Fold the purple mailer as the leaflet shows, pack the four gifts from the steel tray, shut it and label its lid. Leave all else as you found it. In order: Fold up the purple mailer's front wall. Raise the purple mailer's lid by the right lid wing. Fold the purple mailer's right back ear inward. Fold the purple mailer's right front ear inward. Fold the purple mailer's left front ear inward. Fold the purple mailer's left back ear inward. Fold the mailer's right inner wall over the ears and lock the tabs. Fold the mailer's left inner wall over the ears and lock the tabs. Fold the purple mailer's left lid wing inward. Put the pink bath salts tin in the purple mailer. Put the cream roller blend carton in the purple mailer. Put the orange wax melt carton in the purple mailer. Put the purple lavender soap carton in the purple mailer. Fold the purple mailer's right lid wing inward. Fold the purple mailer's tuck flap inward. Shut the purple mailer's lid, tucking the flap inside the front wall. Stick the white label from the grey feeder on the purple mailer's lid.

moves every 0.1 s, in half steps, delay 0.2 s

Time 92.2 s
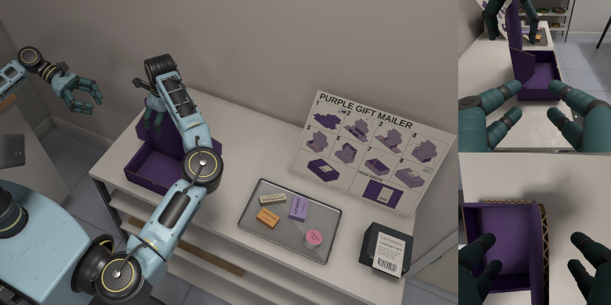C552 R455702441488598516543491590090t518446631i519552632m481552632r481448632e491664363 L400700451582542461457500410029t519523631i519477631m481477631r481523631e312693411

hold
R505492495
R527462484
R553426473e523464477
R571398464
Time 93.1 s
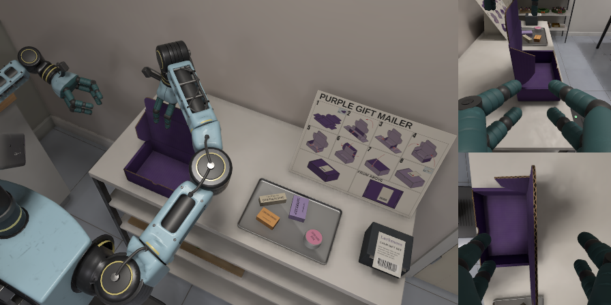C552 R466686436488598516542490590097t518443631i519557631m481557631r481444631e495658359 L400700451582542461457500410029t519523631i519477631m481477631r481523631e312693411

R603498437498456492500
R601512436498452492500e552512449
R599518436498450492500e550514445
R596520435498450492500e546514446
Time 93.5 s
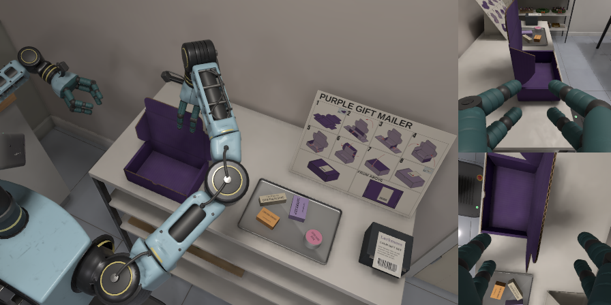C552 R483682426488598513522490597098t518443631i519557631m481557631r481444631e504657351 L400700451582542461457500410029t519523631i519477631m481477631r481523631e312693411

R594522433498450492500e543516443
R589526431498450492500e541520443
R584532426498450492500
R578536421498450492500
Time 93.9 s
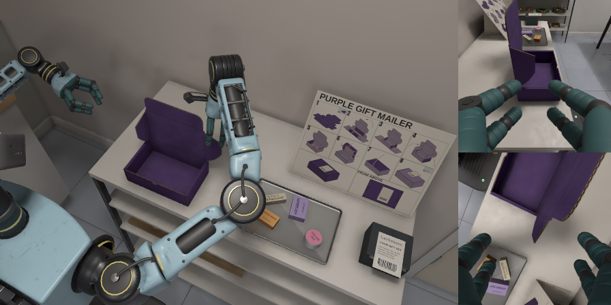C552 R499685416489599510493490599098t518443631i519557631m481557631r481444631e512659341 L400700451582542461457500410029t519523631i519477631m481477631r481523631e312693411

R571538417498452492500
R565542412498452492500
R562544409496450493500
R560548407496450493500
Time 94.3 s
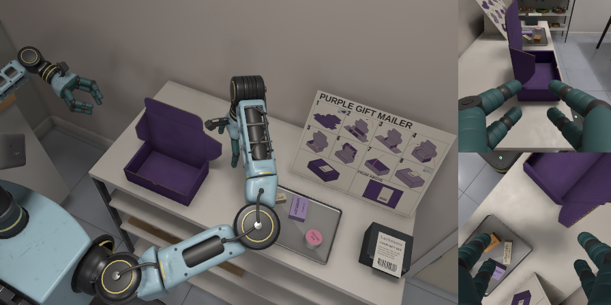C552 R511691403491599506465491593098t518443631i519557631m481557631r481444631e519664330 L400700451582542461457500410029t519523631i519477631m481477631r481523631e312693411

R560548407496450493500
R558548408498450492500
R558546408498450492500
R558546408498450492500
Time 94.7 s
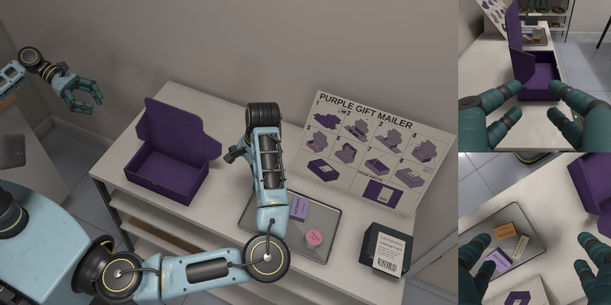C552 R522699388494600503439494579098t518443631i519557631m481557631r481444631e523669315 L401700451582542461457500410029t519523631i519477631m481477631r481523631e312693411

R558546408498452494500
R558546408498452494500
R555544413498454492500
R539532436497466495500
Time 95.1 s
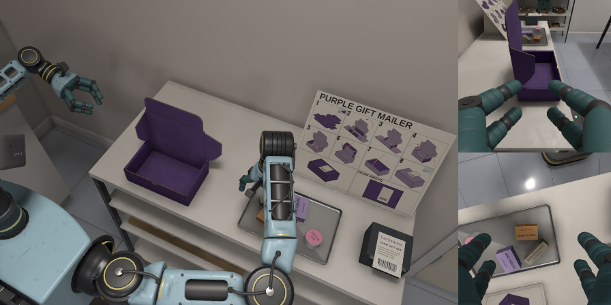C552 R532707372497600501419497559098t518443631i519557631m481557631r481444631e524672300 L401699451582542461457500410029t519523631i519477631m481477631r481523631e312693411

hold
hold
hold
hold
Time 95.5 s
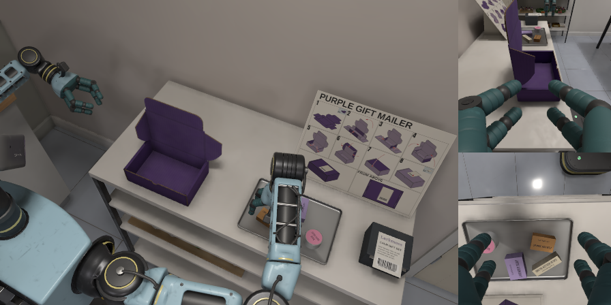C552 R538712363500600500410500543098t518443631i519557631m481557631r481444631e523673289 L401699451582542461457500410029t519523631i519477631m481477631r481523631e312693411

R499498498
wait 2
L497500497
hold
L495498497
